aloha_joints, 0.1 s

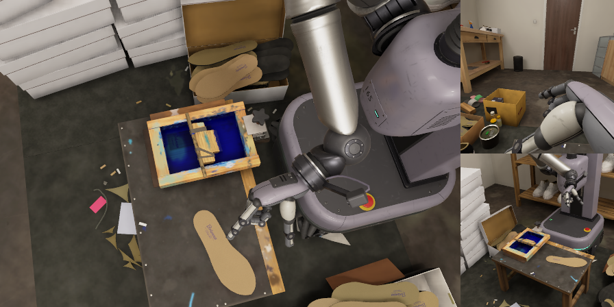R joints 133 4 69 122 45 68 -7, 413 202 621, 38 70 -61, 92 -32 22, 61, tips 13 -11 103, 13 89 104, 5 37 62, -9 34 56. Torso joints 284. Camera 501 256 1259, -11 -30 -95, -97 24 4
[2.321, 0.067, 1.208, 2.134, 0.784, 1.187, -0.115, 0.75, 0.013, -0.011, 0.103, 0.013, 0.089, 0.104, 0.005, 0.037, 0.062, -0.009, 0.034, 0.056, 0.284]

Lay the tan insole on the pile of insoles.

[2.085, 0.102, 1.089, 1.951, 0.655, 0.877, -0.358, 0.75, 0.013, -0.010, 0.103, 0.014, 0.089, 0.104, 0.005, 0.037, 0.063, -0.009, 0.034, 0.056, 0.284]
